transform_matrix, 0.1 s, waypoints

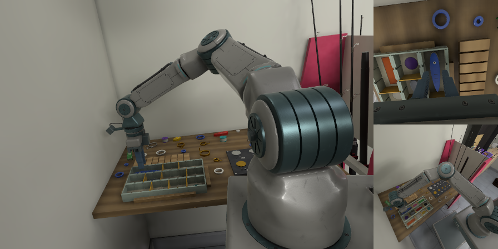R 500 -389 56, -1 0 -100, 18 -98 0, 25. Base. Camera 141 342 485, 21 -91 -35, -98 -18 -12
matrix: 0.985 0.175 -0.005 0.500 0.175 -0.985 0.000 -0.389 -0.005 -0.001 -1.000 0.056; gripper: 0.025
base: 0.000 0.000 0.000

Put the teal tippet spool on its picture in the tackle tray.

matrix: 0.997 0.080 -0.005 0.516 0.080 -0.997 0.001 -0.386 -0.005 -0.001 -1.000 0.087
